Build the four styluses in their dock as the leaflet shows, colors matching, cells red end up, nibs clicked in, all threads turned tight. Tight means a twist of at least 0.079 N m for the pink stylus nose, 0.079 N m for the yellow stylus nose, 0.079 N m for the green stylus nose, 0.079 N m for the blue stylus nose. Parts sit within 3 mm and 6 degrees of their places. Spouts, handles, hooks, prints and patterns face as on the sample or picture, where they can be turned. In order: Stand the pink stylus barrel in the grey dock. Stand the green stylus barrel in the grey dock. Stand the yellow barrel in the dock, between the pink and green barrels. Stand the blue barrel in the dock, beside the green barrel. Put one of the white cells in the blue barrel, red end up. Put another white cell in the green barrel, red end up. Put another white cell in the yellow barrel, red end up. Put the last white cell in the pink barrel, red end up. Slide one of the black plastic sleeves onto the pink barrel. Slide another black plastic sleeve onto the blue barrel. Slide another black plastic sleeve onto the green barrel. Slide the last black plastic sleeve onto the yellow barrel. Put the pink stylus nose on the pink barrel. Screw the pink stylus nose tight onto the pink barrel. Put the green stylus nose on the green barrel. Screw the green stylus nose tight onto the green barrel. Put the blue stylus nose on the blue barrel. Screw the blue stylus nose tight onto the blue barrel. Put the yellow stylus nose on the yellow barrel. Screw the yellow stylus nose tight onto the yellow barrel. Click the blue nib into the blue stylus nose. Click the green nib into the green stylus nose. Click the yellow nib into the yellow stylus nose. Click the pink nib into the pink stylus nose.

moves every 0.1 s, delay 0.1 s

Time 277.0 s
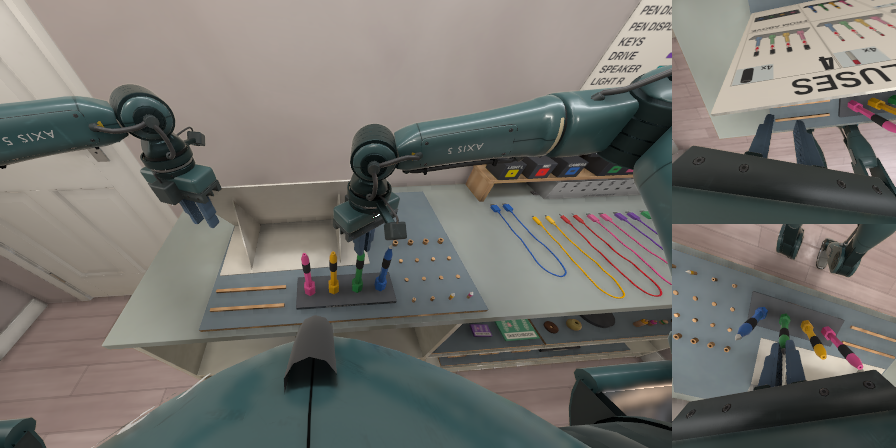C546 R513594322501600501417501444007e585522309 L432584331499600500596501472028e382524275 E496546

hold
hold
R501499500
R503490500
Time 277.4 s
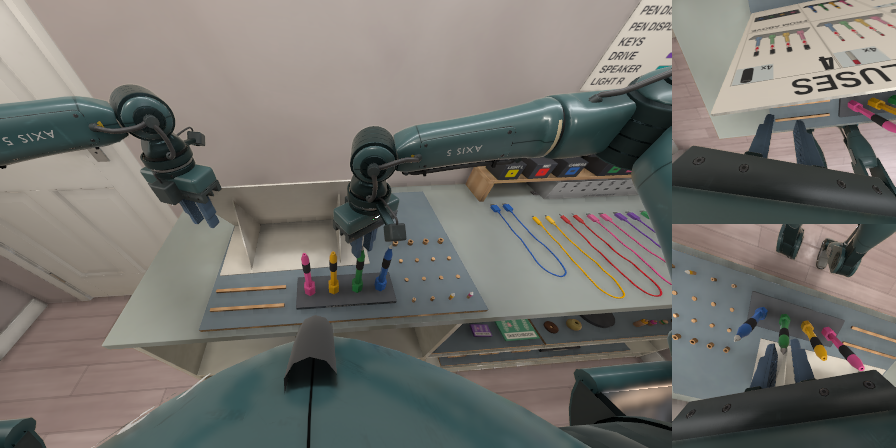C546 R513594322501600501417501444020e585523309 L432584331499600500596501472028e382524275 E496546

R508481499
R524479497
R540484496e537493478
R549496495e543500473
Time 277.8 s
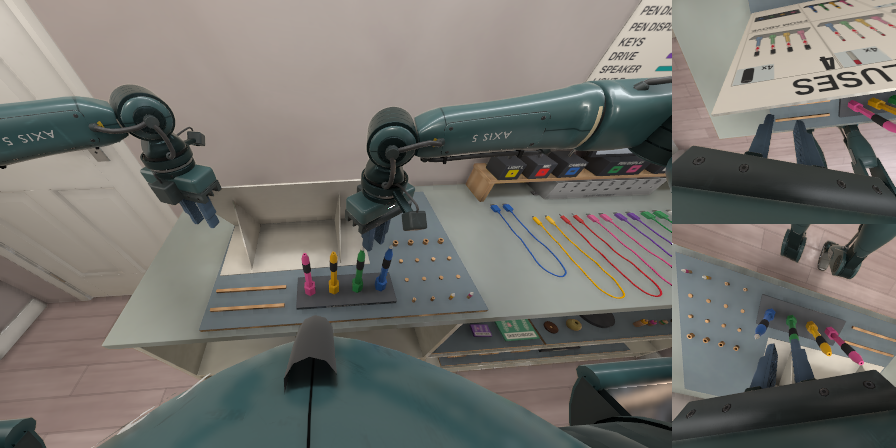C546 R524586321501600501417502444020e595519304 L432584331499600500596501472028e382524275 E496546

R550507495e544508471
R549515495e541513470
R547520495
R546524496500500500500
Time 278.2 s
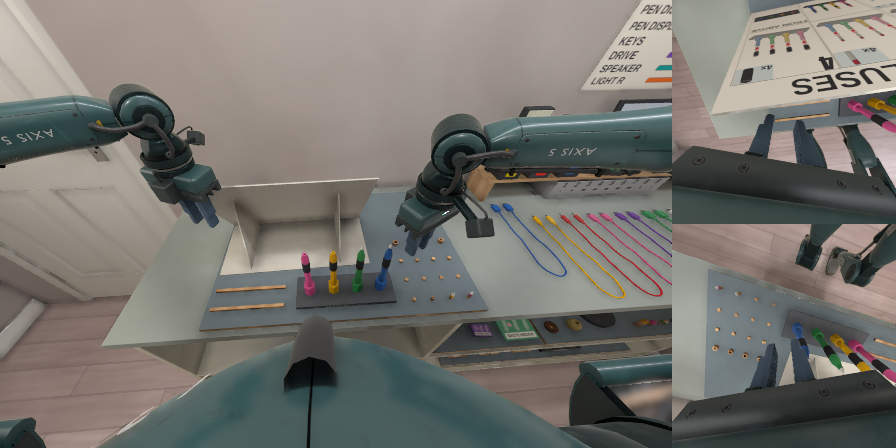C546 R545591319501600501417501444020e613524291 L432583331499600500596501472028e382524275 E496546

R544527496
R541531496
R537534496
R534538497
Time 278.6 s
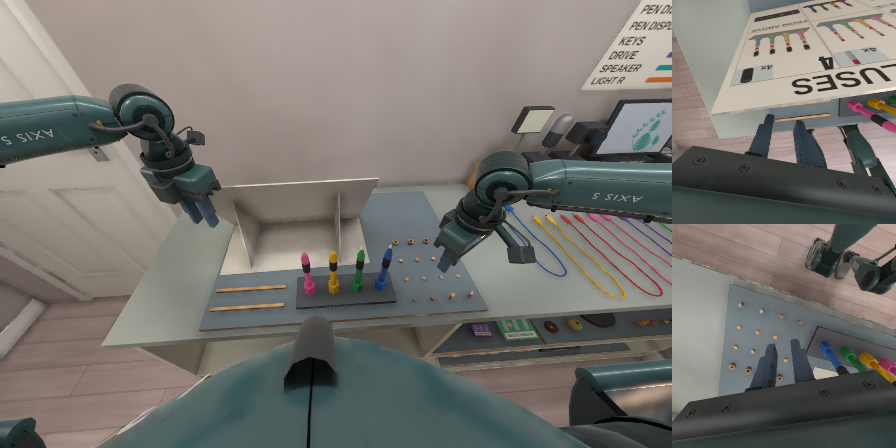C546 R563605317501600501417501444020e624533277 L432583331499600500596501472028e382524275 E496546

R530540498500500500500
R521538498e505508491
R512532499
R506524500
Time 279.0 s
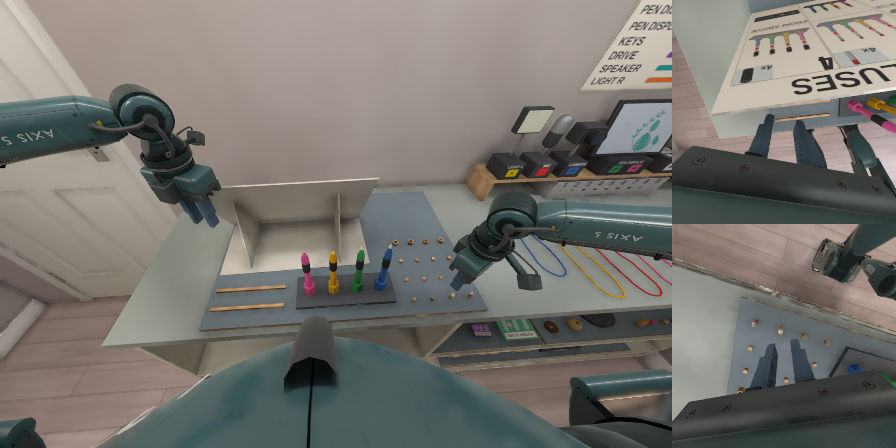C546 R573621316501600501418501443020e627537273 L432584331499600500596501472028e382524275 E496546

R503517500
R501509500
hold
hold
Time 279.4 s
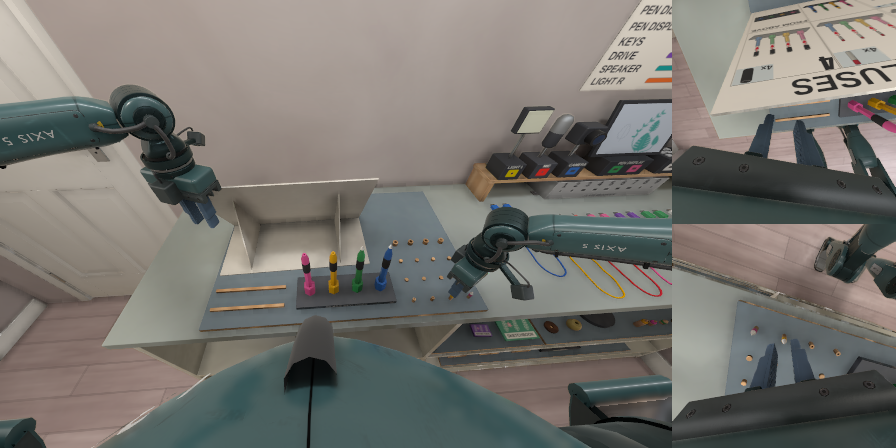C546 R573626316501600501418501443020e626539274 L432584331499600500596501472028e382524275 E496546

hold
R500510501
R500519501
R500518500
R500511500
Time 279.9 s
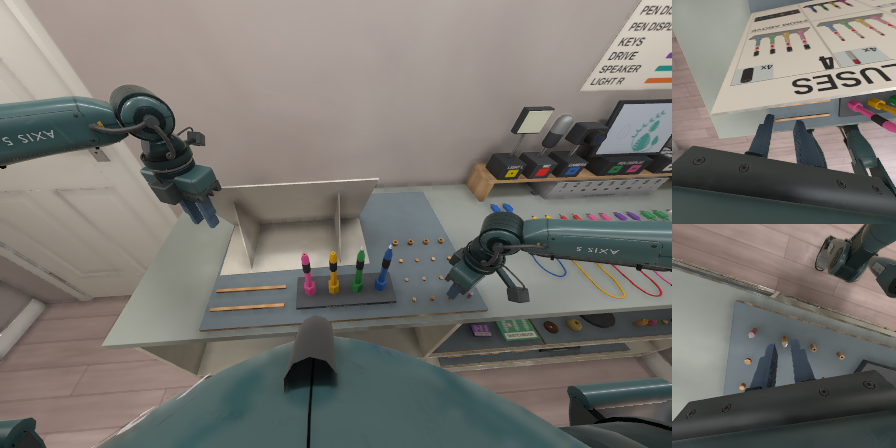C546 R573630316501600501418501443020e625540275 L432584331499600500596501472028e382524275 E496546

R500505499
hold
hold
R500500500500500500480
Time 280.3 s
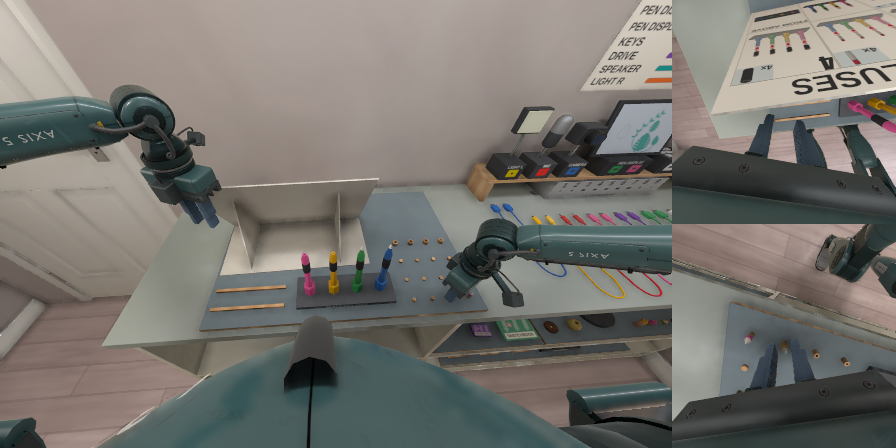C546 R573633316501600501418501443020e625541276 L432584331499600500596501472028e382524275 E496546

hold
hold
hold
hold
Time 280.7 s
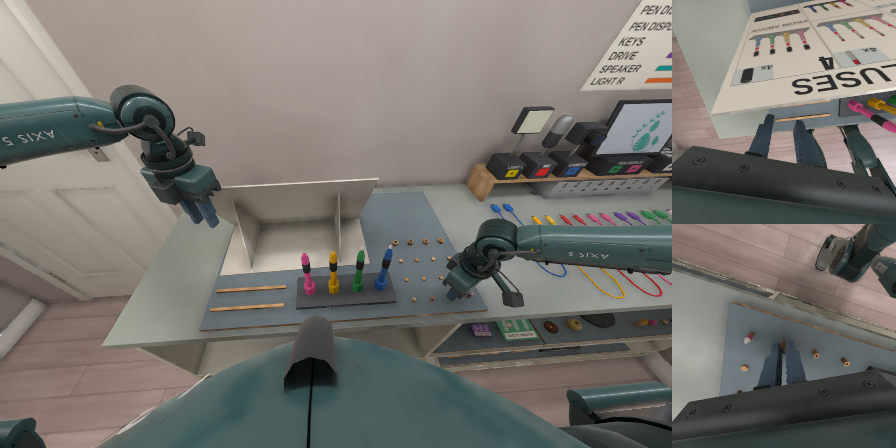C546 R573633316501600501418501443007e625541276 L432584331499600500596501472028e382524275 E496546

R500497500
R500494500
R500491500
R499487500
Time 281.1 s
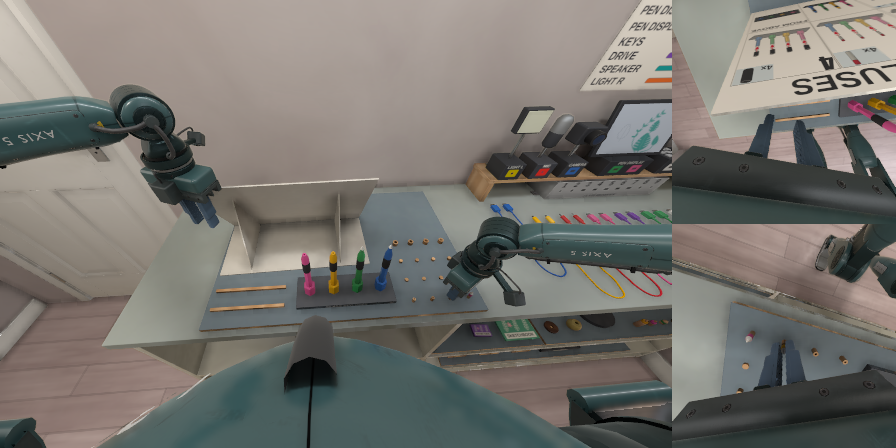C546 R573631316501600501418501443007e625541276 L432584331499600500596501472028e382524275 E496546

R497478501
R493468501500498500500
R486459501499495500500e500487500
R477455501499493500500e496484508
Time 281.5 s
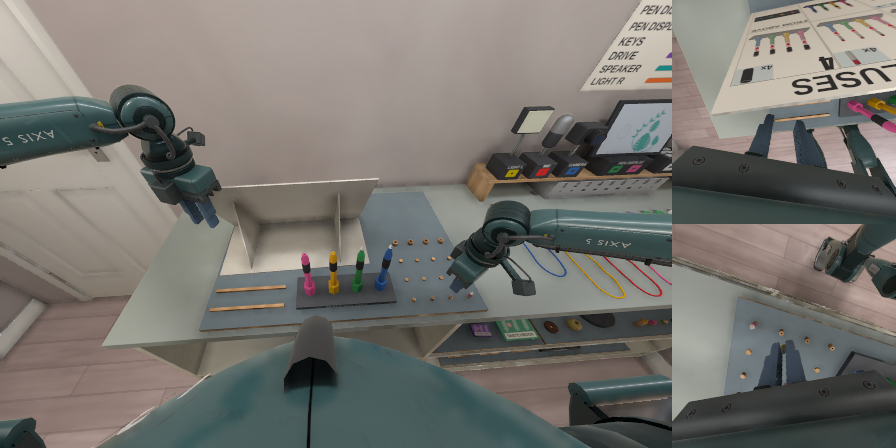C546 R571620316501600501419501442007e626538273 L432584331499600500596501472028e382524275 E496546

R470458502500491500500e491483516
R465461502500489500500
R460464502499488500500
R458468502499488500500
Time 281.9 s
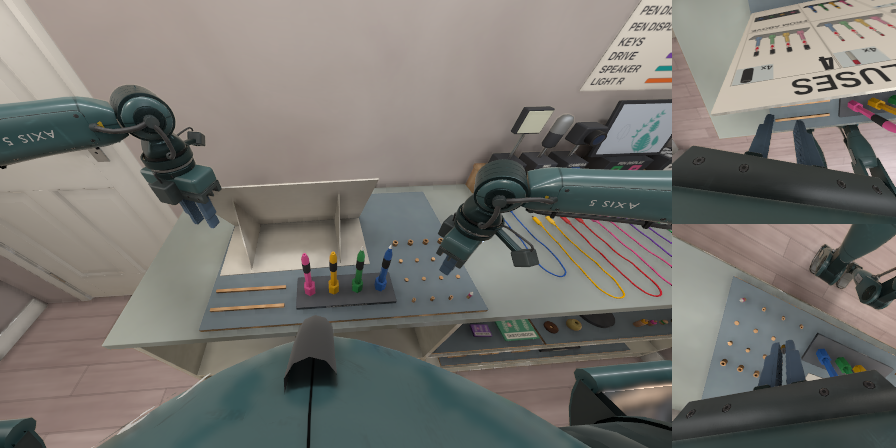C546 R558602317501600501428501431007e622531280 L432584331499600500596501472028e382524275 E496546

R456471503500487500500
R454474503500486500500e467480531
R452477503500486500500e463479530
R451479504500485501500
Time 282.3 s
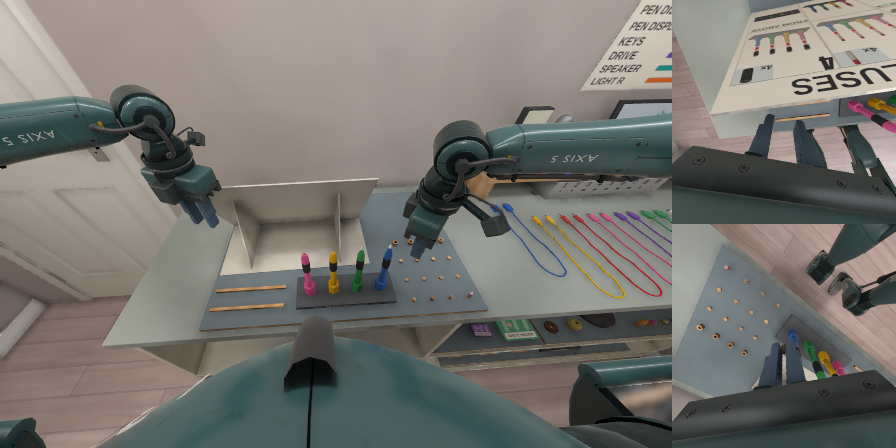C546 R535588318501600501446501416007e606521297 L432584331499600500596501472028e382524275 E496546

R450483504500485501500
R449487503500485501500
R448493503500484500500
R449499504500484500500
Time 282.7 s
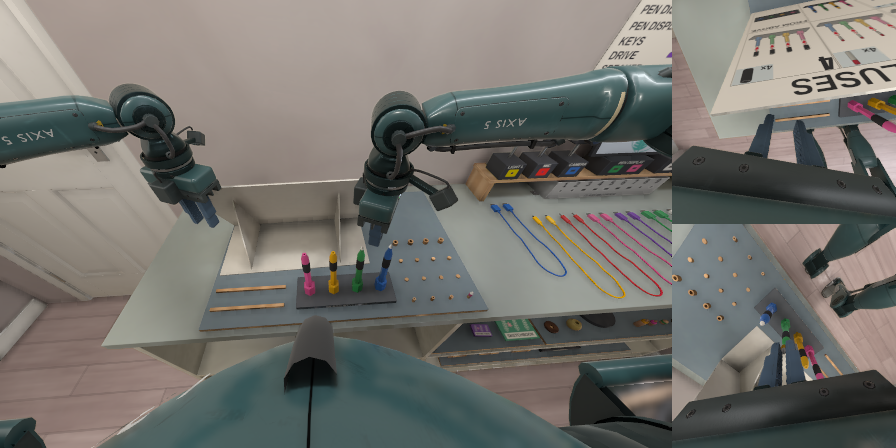C546 R516582320500600500464500407007e592518305 L432583331499600500596501472028e382524275 E496546

R457508503500487501500
R469515502500491501500e471505510
R484517502501495501500
R493516501
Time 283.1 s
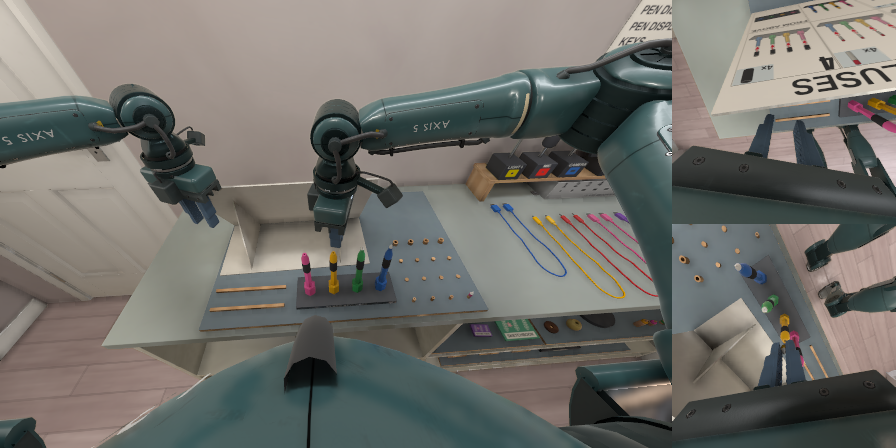C546 R499587321500600500481500402007e574519312 L432584331499600500596501472028e382524275 E496546

R498509500
R500503500500500500500
hold
hold
R501503500
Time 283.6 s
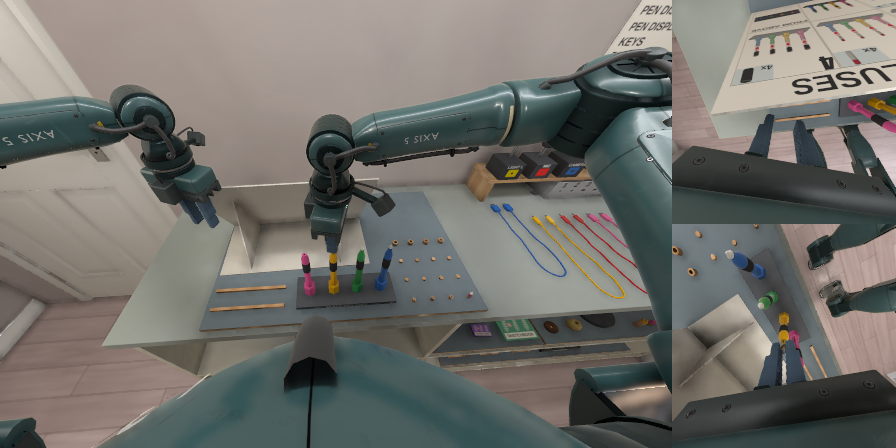C546 R498590321500600501481501402007e572521313 L432584331499600500596501472028e382524275 E496546

R501505500
R500505500
R500503500
R500504500
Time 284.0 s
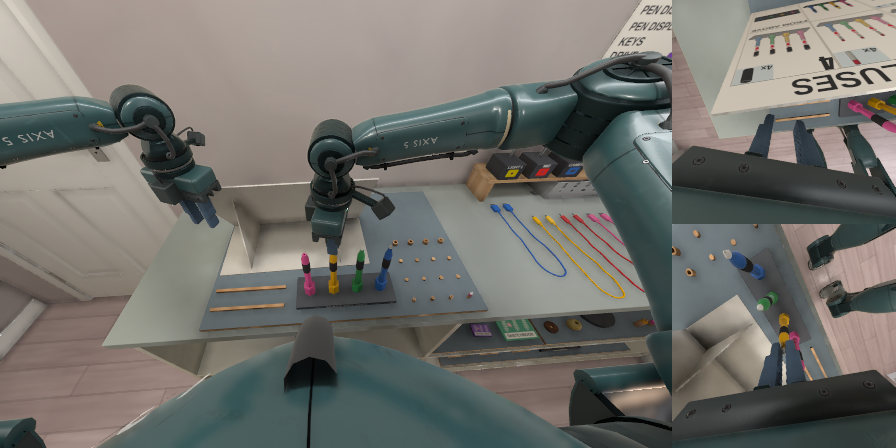C546 R498592321500600501481501402007e572522313 L432584331499600500596501472028e382524275 E496546

R500504500
R500505500
R500505501
R500506500
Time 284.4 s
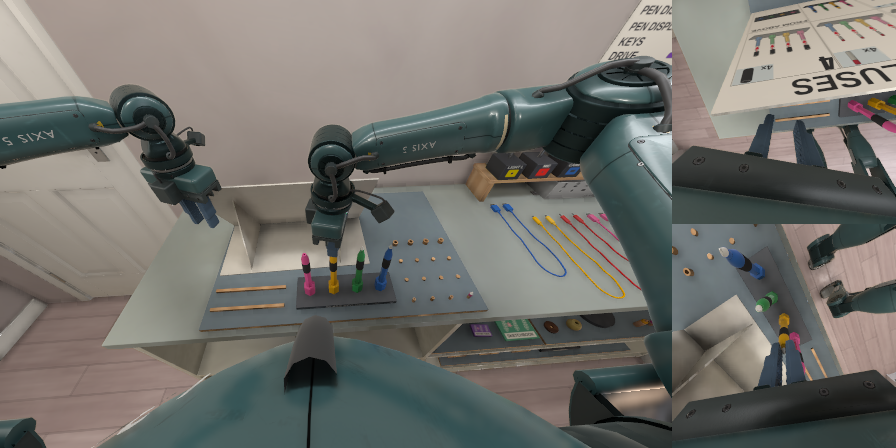C546 R498594321500600501481501402007e572523313 L432584331499600500596501472028e382524275 E496546

R500506500
R500507499
R501508500
R501509500
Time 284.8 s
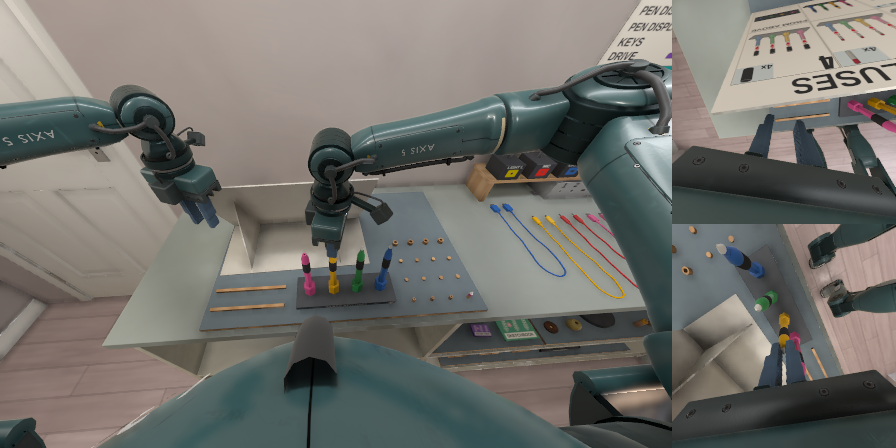C546 R498594321499600501481501402007e571523314 L432584331499600500596501472028e382524276 E496546

hold
R501507499
R502504499
R502502499
R501499500
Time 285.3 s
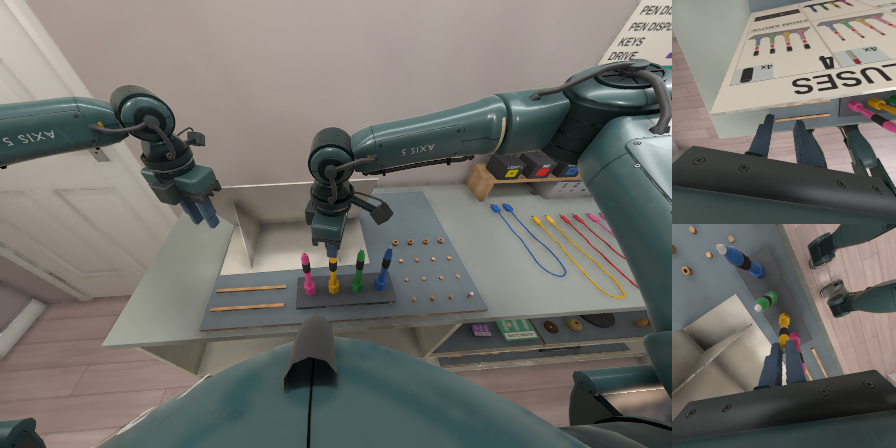C546 R498594321500600501481501402007e572523314 L432584331499600500596501472028e382524276 E496546

R500498500
R500497500
hold
R500499500
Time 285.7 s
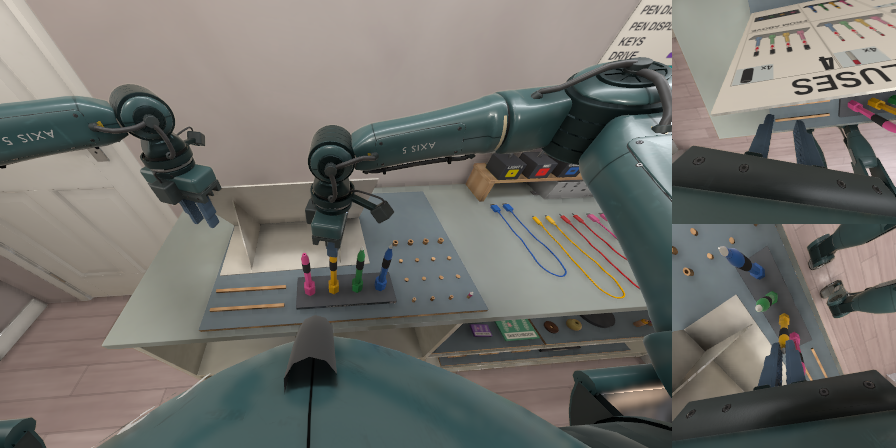C546 R498593321500600501481501402007e572523313 L432584331499600500596501472028e382524275 E496546

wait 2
R500502500
R500503500500500500513
R500503500
hold
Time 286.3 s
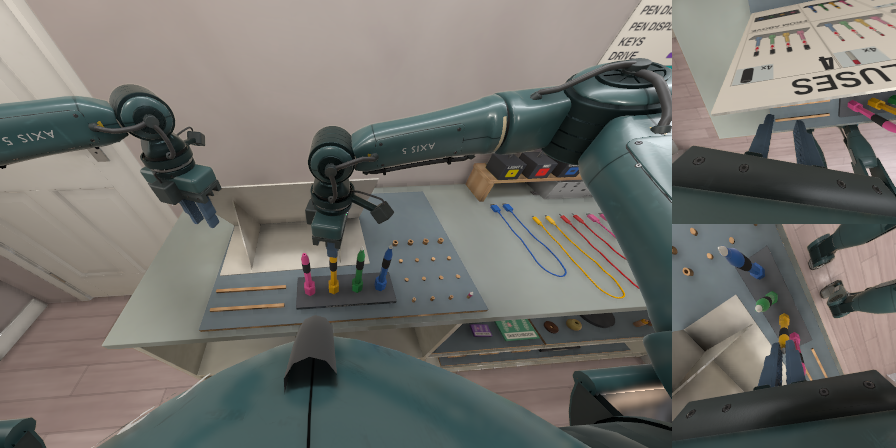C546 R498594321500600501481501402010e572523313 L432584331499600500596501472028e382524275 E496546

hold
R501498500
R504490500500501500500
R510482499500504500500
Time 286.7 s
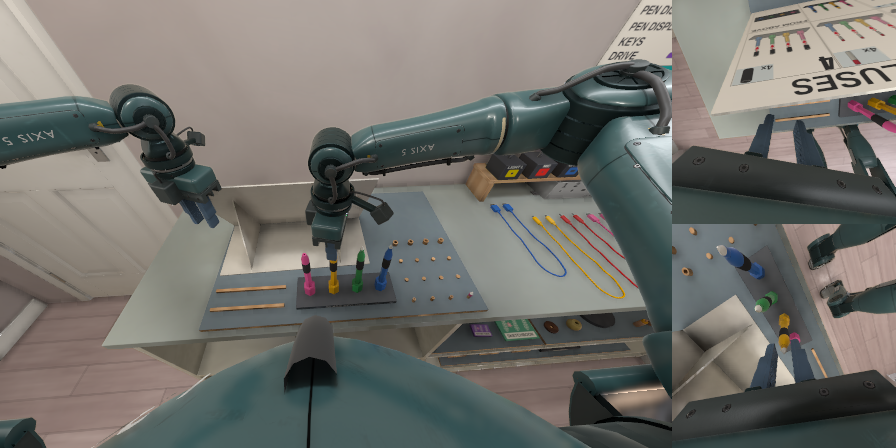C546 R499594321500600501481501402020e572523313 L432584331499600500596501472028e382524275 E496546

R526480498500509500500
R541483498500514500500
R550491498500517500500
R551500497500518500500e546498477
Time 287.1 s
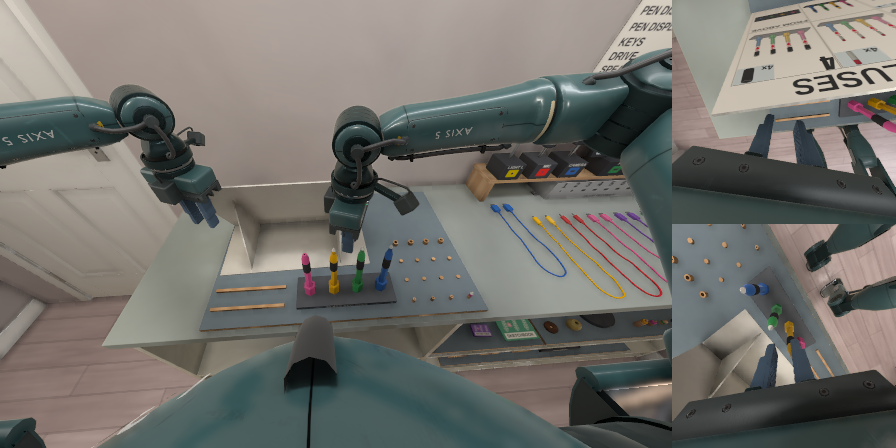C546 R509586320500600501469501405020e583519309 L432584331499600500596501472028e382524275 E496546

R552506497499518499500
R551509498499518499500
R550512498500517500500
R549514498500517500500
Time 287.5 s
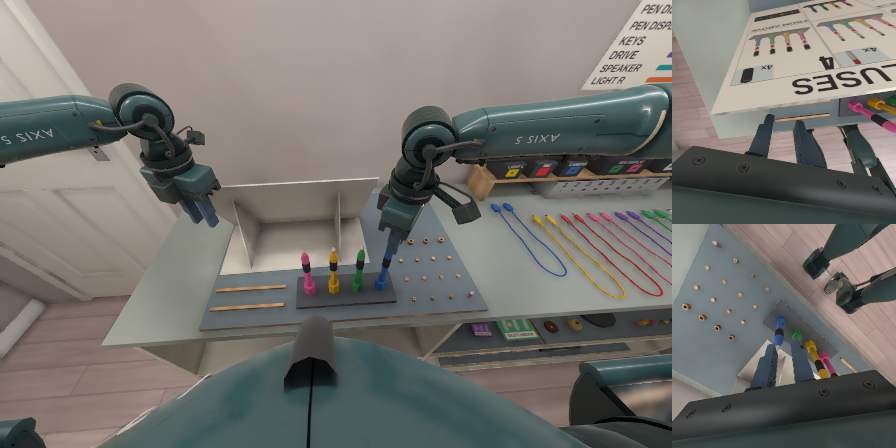C546 R532588319500600500445500417020e603520299 L432583331499600500596501472028e382524275 E496546

R549517497500517499500
R548519498500517499500e530513467
R547521498500516500500e526513466
R546523498500516500500
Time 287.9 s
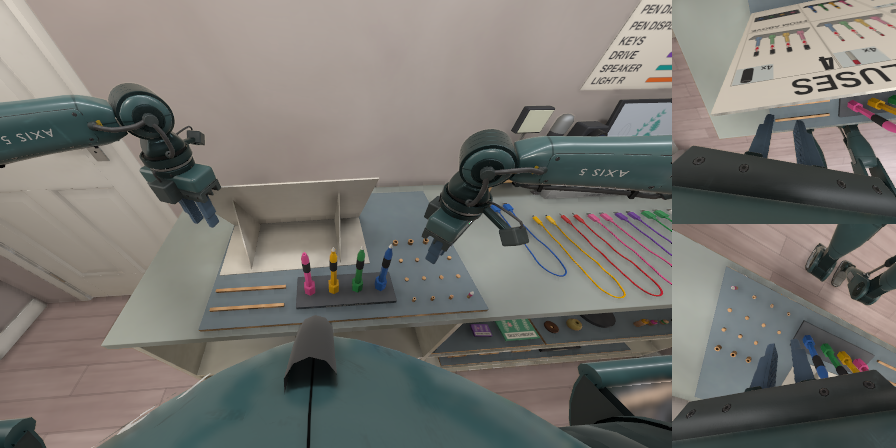C546 R553595318500600501425501434020e619527284 L432583331499600500596501472028e382524275 E496546

R544526498500515499500
R543529498500515499500
R540533499500514500500
R535536499500512500500
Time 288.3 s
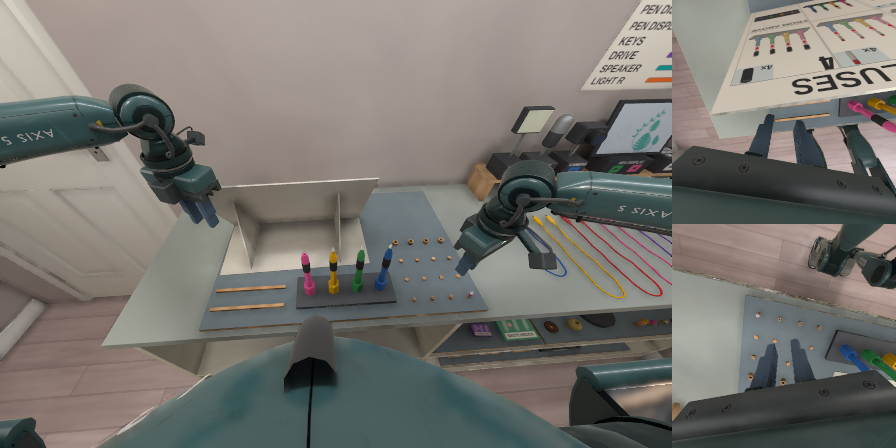C546 R573606318501600500412501453020e628534270 L432584331499600500596501472028e382524275 E496546

R526535499500509500500
R517531499500506499500
R509524500501503499500
R503517500
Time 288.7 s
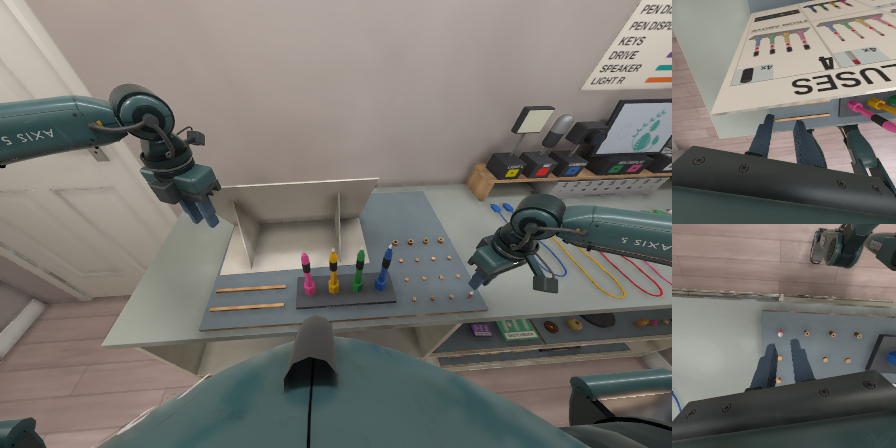C546 R585622317501600500406501467020e630539265 L432583331499600500596501472028e382524275 E496546

R501509500
hold
hold
hold
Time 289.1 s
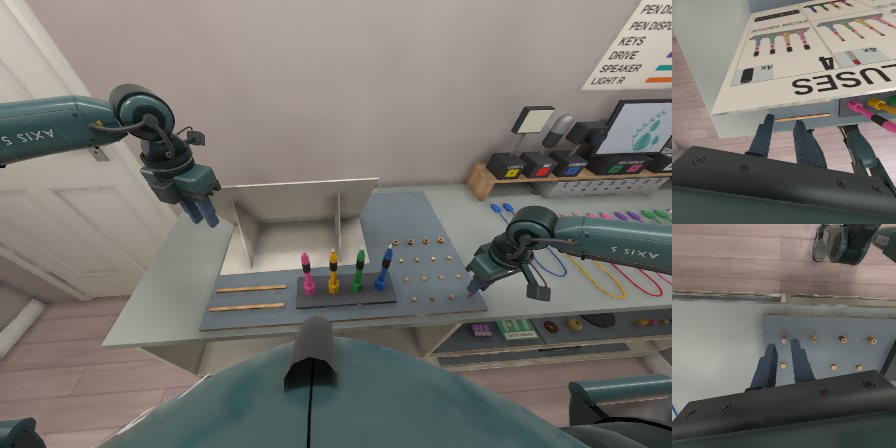C546 R585626317501600501406501467020e630539265 L432583331499600500596501472028e382524275 E496546

R500510500
R500519500
R499518500
R499511500
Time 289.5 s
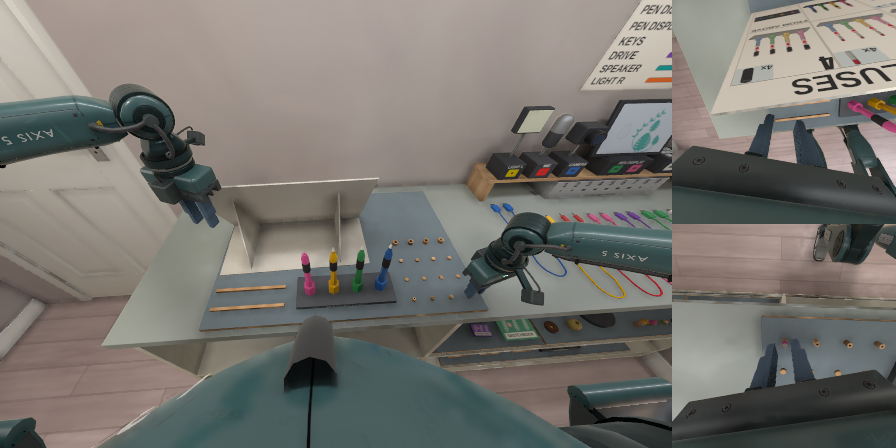C546 R585631317501600501406501467020e629540267 L432583331499600500596501472028e382524275 E496546

hold
hold
R500500500
R500500500500500500480
hold
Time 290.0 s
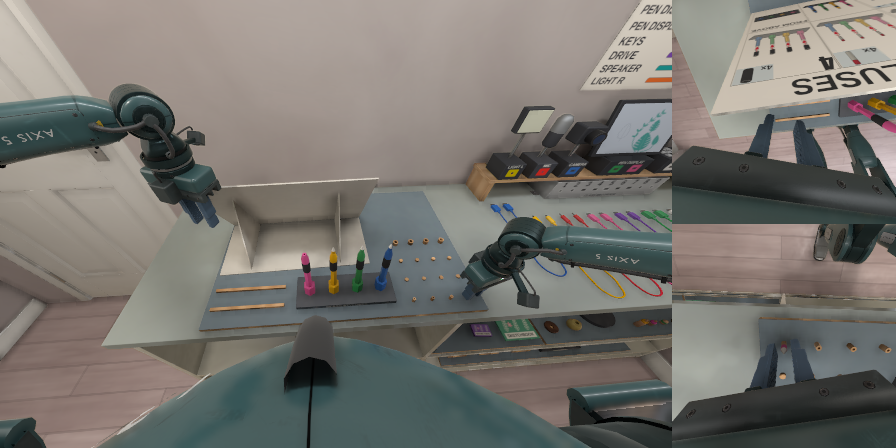C546 R585633317501600501406501467018e629540268 L432584331499600500596501472028e382524275 E496546

hold
hold
hold
hold
R500498500
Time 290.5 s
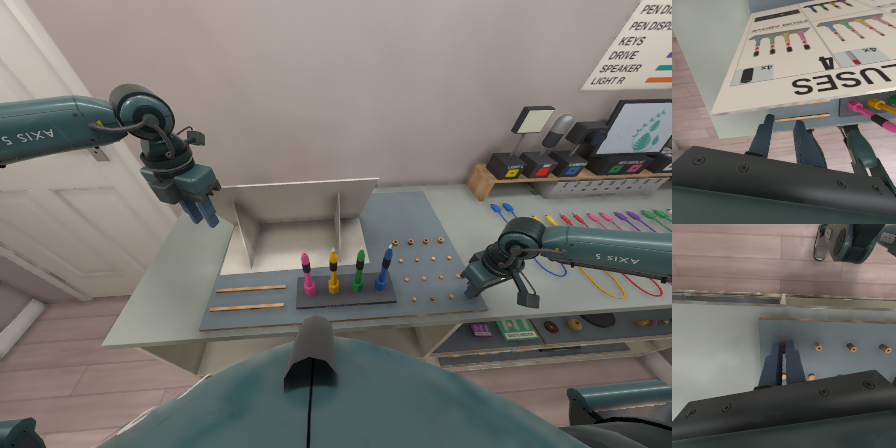C546 R585633317501600501406501467007e629540268 L432584331499600500596501472028e382524275 E496546

R500496500
R500493500
R500490500
R498483500
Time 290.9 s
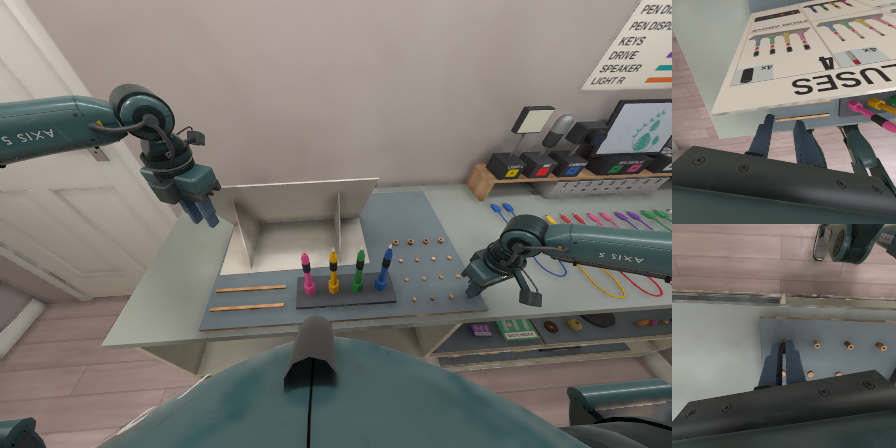C546 R585630317501600501406501467007e629540268 L432584331499600500596501472028e382524275 E496546

R495472500500498500500
R487463500500495500500
R476459501499491500500
R467460501499488500500
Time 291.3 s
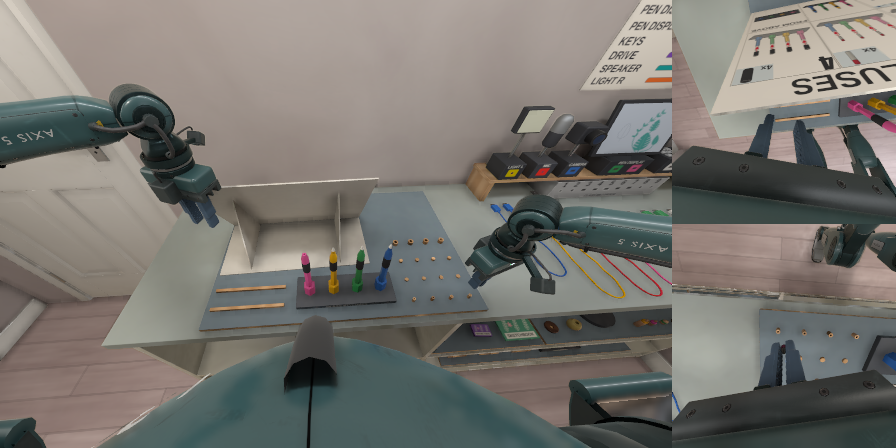C546 R579615317501600501408501460007e630538266 L432583331499600500596501472028e382524276 E496546

R461463501499486500500
R458467501500484500500
R455470501500483500500e482484533
R453473501499483500500e476482537
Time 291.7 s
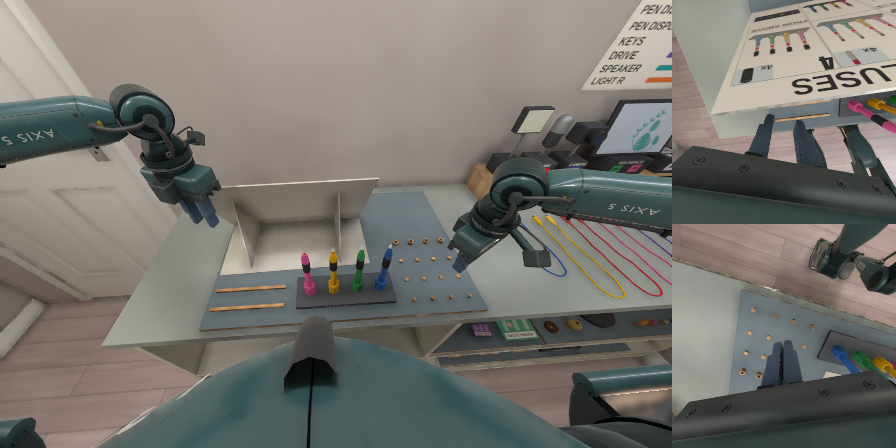C546 R564602318501600501418501442004e626534274 L432584331499600500596501472028e382524275 E496546

R452476501499482500500e471482538
R451478501500482501500e469483535
R449479502500482501500
R449482502500481500500
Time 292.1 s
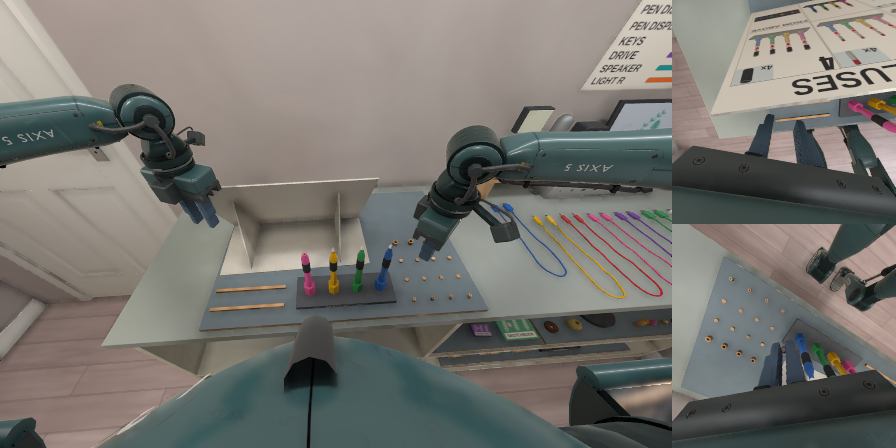C546 R543591318501600501436501423007e614526290 L432584331499600500596501472028e382524275 E496546

R449484502500481500500
R449486502500481501500
R450488501500482501500
R449490501500481501500e454492521
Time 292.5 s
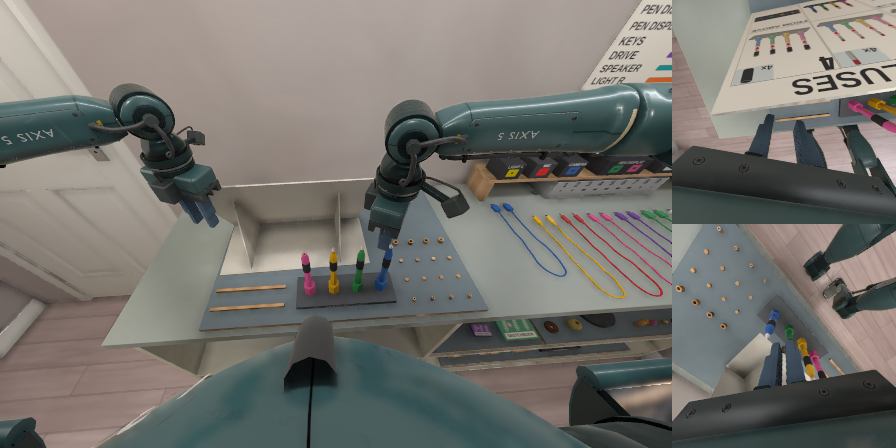C546 R518584319501600500464501407007e591521306 L432583331499600500596501472028e382524275 E496546

R450493502500481501500e453492517
R449496502500481501500e452497515
R450501502500482500500
R454507502500483500500
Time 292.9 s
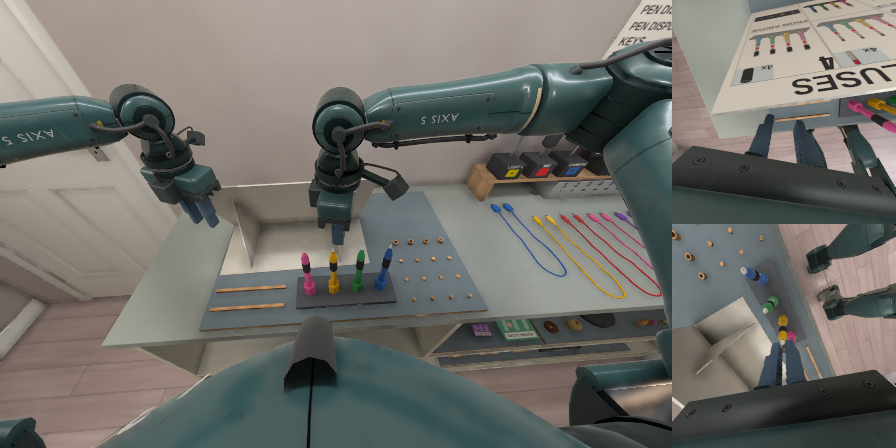C546 R496582319501600500492500400007e570519313 L432584331499600500596501472028e382524275 E496546

R463513502501486501500
R475516501501491501500
R487516500500495501500
R495512500
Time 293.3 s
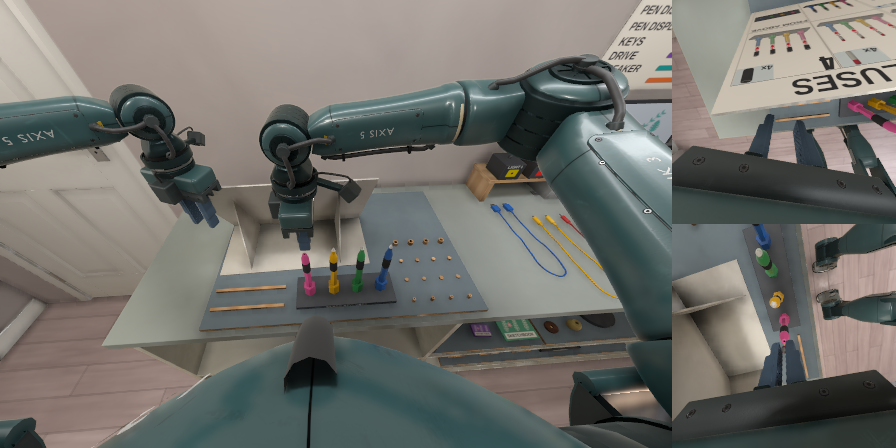C546 R484587319500600500507500400007e559522315 L432584331499600500596501472028e382524275 E496546

R499506501
hold
hold
hold
R500500500501496498500
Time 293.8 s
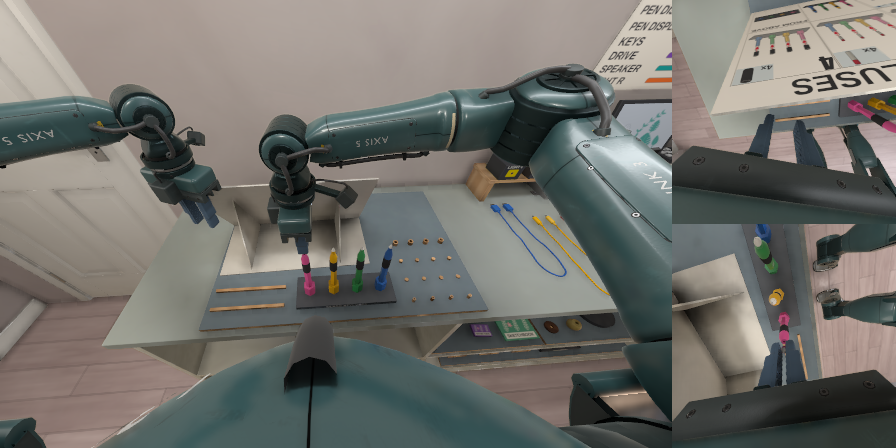C546 R483590320500600500507500400007e558524315 L432584331499600500596501472028e382524275 E496546

R500500500502491496500
R500500500502487495500
R501500500502485495500
R501500500502484494500
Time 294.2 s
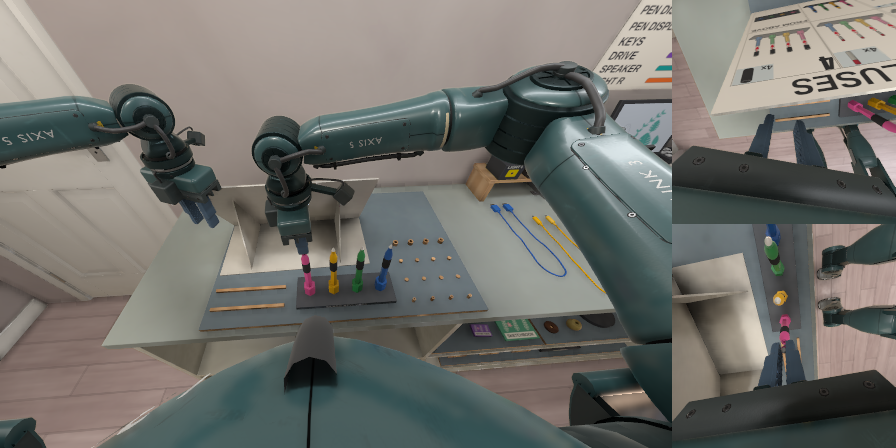C546 R483590320505600503522502402007e554524315 L432584331499600500596501472028e382524275 E496546

R501500500502485494500
R500500501502485494500
R500500501503484494500
R500500500503484494500
